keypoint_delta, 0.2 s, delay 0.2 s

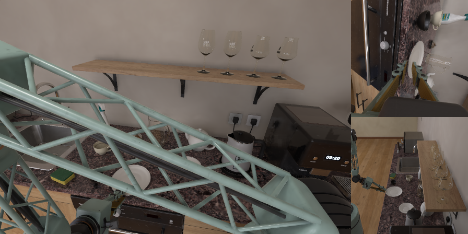R -215 676 509, 14 49 86, 7 -87 49, 20. Base. Camera 714, 2 46 89, 100 -5 0

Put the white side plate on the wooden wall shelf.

R504507521498501499498501499 B500500500
